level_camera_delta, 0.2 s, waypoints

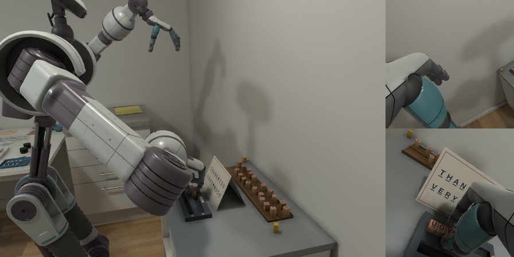R -17 574 1025, 1 100 0, 99 -1 16, 5, tips 21 40 154, 24 76 155, 9 56 79. L -152 36 1559, 0 100 0, -97 0 -22, 119, tips 21 14 152, 30 -130 154, 6 -130 154. Base. Camera 619, -1 30 95, 100 3 0

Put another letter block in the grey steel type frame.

R500500500500500500501t501498500i500502500m500500500 L500500500 B500500500
